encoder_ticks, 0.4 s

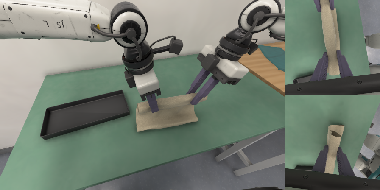R joints 117 60 -110 112 -65 78 -48, 409 -220 127, -3 26 -97, -99 -11 0, 26. L joints 111 12 -100 99 -71 67 1, 394 -73 127, 2 -25 -97, -99 -11 0, 26. Torso joints 284. Base. Camera 149 -9 452, 67 -7 -74, -11 -99 0
3381,2730,792,3318,1308,2940,1497,26,3310,2182,910,3178,1246,2813,2054,26,284,0,0,2048

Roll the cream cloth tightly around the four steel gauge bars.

3259,2629,772,3161,1268,2849,1417,16,3205,2167,858,3046,1192,2774,1934,0,285,0,0,2048
